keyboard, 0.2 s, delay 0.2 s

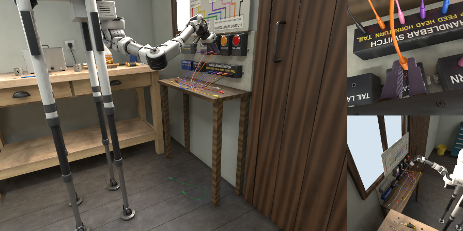R 262 71 1341, 57 76 30, -46 -1 89, 10. Base. Camera 1061, -2 33 94, 100 5 0

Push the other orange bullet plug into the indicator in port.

> d10 r3 s1 x10
